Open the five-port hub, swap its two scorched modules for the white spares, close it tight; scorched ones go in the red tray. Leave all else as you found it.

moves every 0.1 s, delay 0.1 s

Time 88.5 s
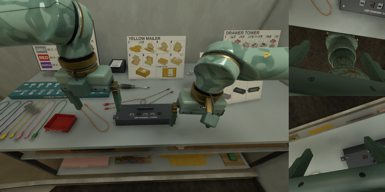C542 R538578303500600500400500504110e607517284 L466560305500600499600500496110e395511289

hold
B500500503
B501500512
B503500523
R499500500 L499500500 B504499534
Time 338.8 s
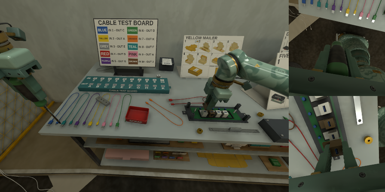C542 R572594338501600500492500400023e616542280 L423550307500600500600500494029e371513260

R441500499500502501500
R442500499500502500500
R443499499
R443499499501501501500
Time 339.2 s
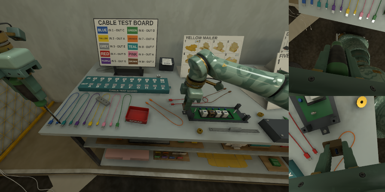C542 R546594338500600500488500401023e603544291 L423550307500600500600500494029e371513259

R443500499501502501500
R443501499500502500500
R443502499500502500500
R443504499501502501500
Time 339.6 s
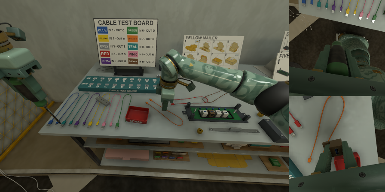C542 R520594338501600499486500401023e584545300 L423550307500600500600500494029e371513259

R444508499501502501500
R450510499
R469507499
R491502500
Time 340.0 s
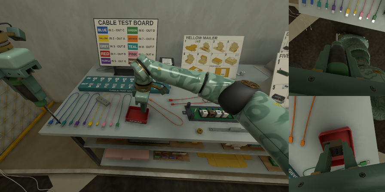C542 R497598337500600499483500401023e562547303 L424550307500600500600500494029e371513259

hold
R502500500500501500500
hold
hold
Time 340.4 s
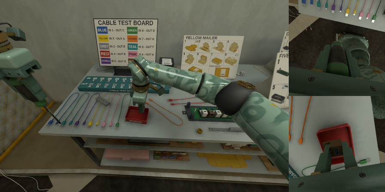C542 R496598337500600500483500402023e560547303 L423550307500600500600500495029e371513259

hold
R501499500
R501499501
R501499501
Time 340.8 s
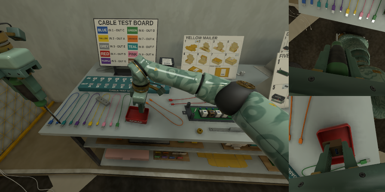C542 R496598337500600500483500402023e560547303 L423550307500600500600500494029e371513259

hold
hold
R501519499
R501537498
R500531499
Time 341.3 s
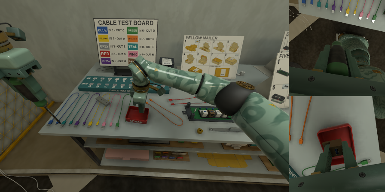C542 R497601338500600500483500402023e560549303 L423550307500600500600500494029e371513260

R499515499
R500505499
hold
hold
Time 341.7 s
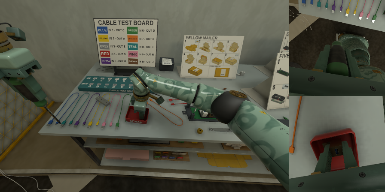C542 R496610337500600500483500402023e560554302 L423550307500600500600500494029e371513260

R500500500500500500512
hold
hold
R500500499
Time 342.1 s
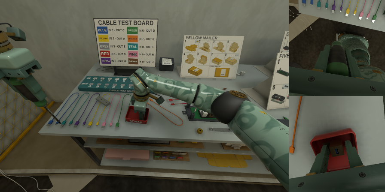C542 R496610337500600500483500402035e559555302 L423550307500600500600500494029e371513259

R500497499
R501482499
R504468500
R523469501500499500500
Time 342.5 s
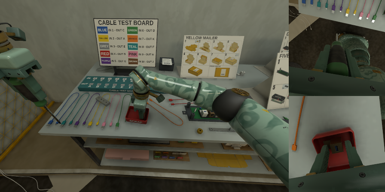C542 R497605337500600500483500402035e560553302 L423550307500600500600500494029e371513259

R545479501500498500503
R556489501500497500500
R559495500499497500500
R559497500499498500500
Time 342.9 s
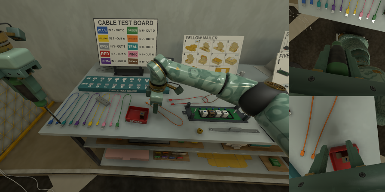C542 R516597338500600501486501401038e575547301 L423550307500600500600500494029e371513259

R559498501500498500500
R558499501500497500500
R558500501499497500503
R559500500499498499500
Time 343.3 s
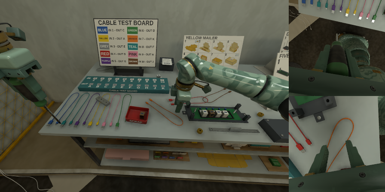C542 R542597339499600501490501401038e597545294 L423550307500600500600500494029e371513259

R559500500500498499500
R558501501500498500500
R557503501500498500500
R557507501500497499500
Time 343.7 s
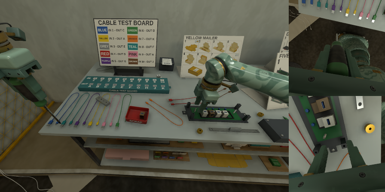C542 R568597339499600501493501400041e612544284 L423550307500600500600500494029e371513259

R551510500
R531506500500499500500
R510501500
R500500500500500499500
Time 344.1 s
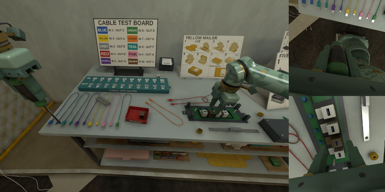C542 R585600340499600501496501400041e620544276 L423550307500600500600500494029e371513260

hold
R500501500
R499512500
R499523499500500499500
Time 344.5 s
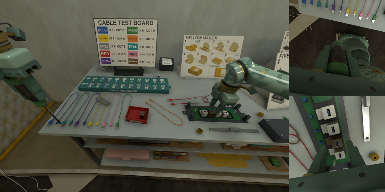C542 R586601340500600501496501400041e620544276 L423550307500600500600500494029e371513260

R499521499
R500513500
R500506500
hold
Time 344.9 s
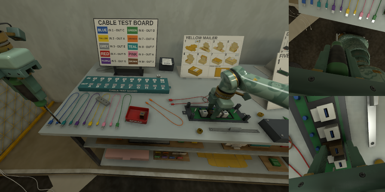C542 R585610340501600500496500400041e619548276 L423550307500600500600500494029e371513259

hold
R500499499500500500460
hold
hold
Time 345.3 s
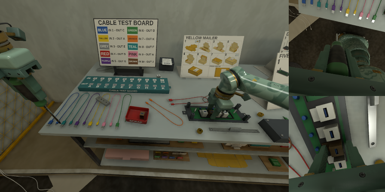C542 R585610340501600500496500400025e619548276 L423550307500600500600500494029e371513259

hold
R500498500
R500493500
R500488500
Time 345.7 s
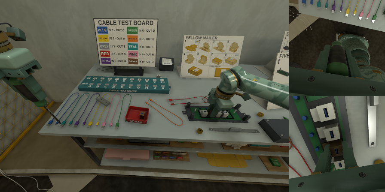C542 R585609340501600500496500400023e619548276 L423550307500600500600500494029e371513259

R500491499
R500496499
hold
hold
hold
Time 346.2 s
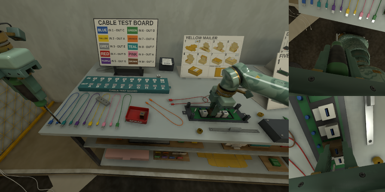C542 R585606340501600500496500400023e619546276 L423550307500600500600500494029e371513259

hold
R499500499
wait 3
R500484500
R496470500
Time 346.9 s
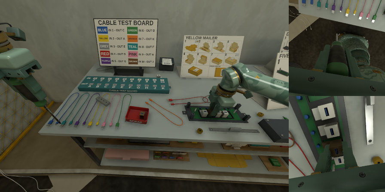C542 R585606340501600500496500400023e619546276 L423550307500600500600500494029e371513259

R475472499500501500500
R453481498500502500500
R443489499499502500500
R440494499500503500500
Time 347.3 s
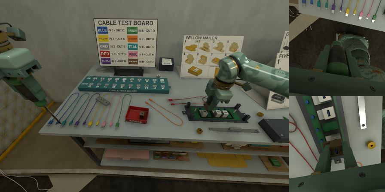C542 R574596340501600501494501400023e616542280 L423550307500600500600500494029e371513260

R440497499500503501500
R440498499500502501500
R439499499500502501500
R439500498501502500500
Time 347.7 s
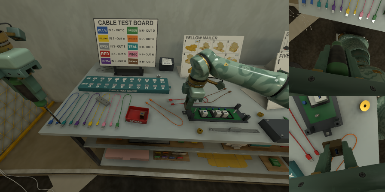C542 R547594339500600500490500400023e601543292 L423550307500600500600500494029e371513260

R440500499501503500500
R440500499
R440501499500502501500
R440503499500503501500
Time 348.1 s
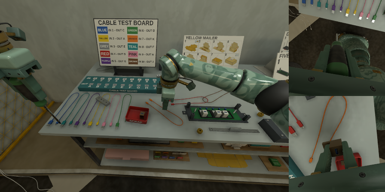C542 R520594339501600500487500401023e581544301 L423550307500600500600500494029e371513260

R442508498501503501500
R447512498501502501500
R468508500
R491502500
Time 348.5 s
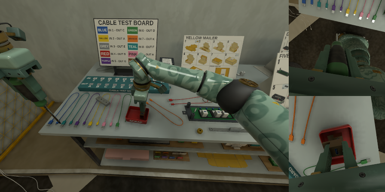C542 R495598338500600499483500402023e558546303 L424550307500600500600500494029e371513260

R501500500
hold
hold
hold
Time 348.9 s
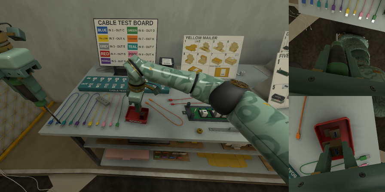C542 R492598338500600500483500402023e555547303 L423550307500600500600500495029e371513259

R486504503
R474510505
R480520502
R493528500501500500500
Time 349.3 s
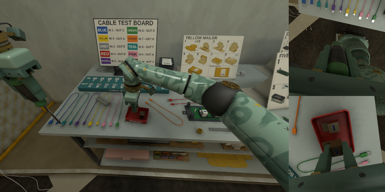C542 R486600339500600499483499402023e548547302 L423550307500600500600500494029e371513260

R500524500
R500513500
R499505499
R500501499
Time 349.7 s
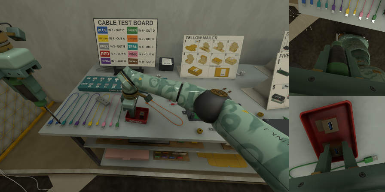C542 R484610339500600500483500402023e546553301 L423550307500600500600500494029e371513259

hold
hold
R500500500500500500512
hold
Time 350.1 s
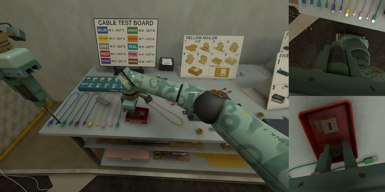C542 R485611339500600500483500402023e546553301 L423550307500600500600500494029e371513259

hold
hold
R500495499
R500478499
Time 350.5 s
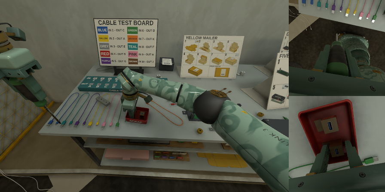C542 R485611340500600500483500402035e546553301 L423550307500600500600500494029e371513259

R501464500
R501474499
R500491499
hold
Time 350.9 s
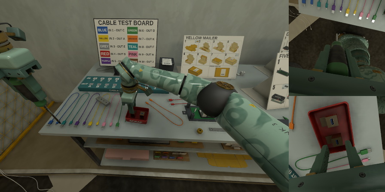C542 R485600340500600500483500402035e547547302 L423550307500600500600500494029e371513260

hold
hold
B501498506
B502496515
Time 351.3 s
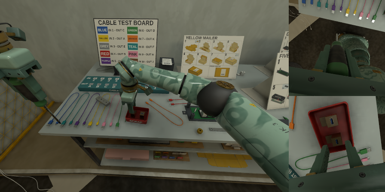C542 R485600339500600500483500402035e547547302 L423550307500600500600500494029e371513259

B504493526
B506490537
B508488546
B510486554
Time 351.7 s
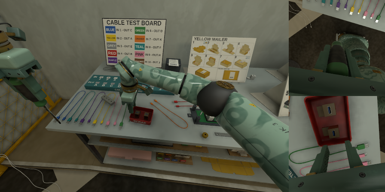C542 R485600339500600500483500402035e547547302 L424550307500600500600500494029e371513260

B511483562
B512482567
B513481572
B513480575
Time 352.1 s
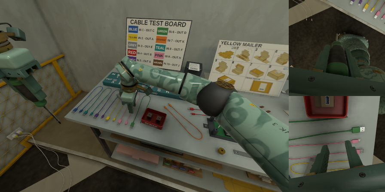C542 R485600339500600500483500402035e547547302 L423550307500600500600500494029e371513259

B513480577
B514480578
B514481575
B513481572
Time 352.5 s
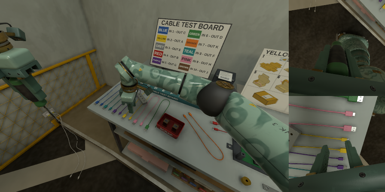C542 R485600339500600500483500402035e547547302 L423550307500600500600500494029e371513260

B512482568
B511484563
B509486555
B507487546
